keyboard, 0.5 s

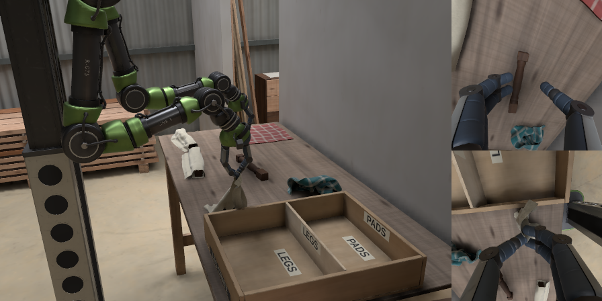R 10 493 1134, 0 100 0, -97 0 -24, 0, tips 0 -4 144, 12 2 144, -12 2 145. L 45 530 1667, 11 99 6, 85 -12 50, 45, tips 0 31 145, 12 -31 147, -12 -31 147. Base. Camera 685, -2 35 94, 100 4 0

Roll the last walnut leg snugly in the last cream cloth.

R> d3 r22 w10 l1 L> a4 r8 s24 e1 z5 thumb 0 1 0 index 0 -2 0 middle 0 -1 0
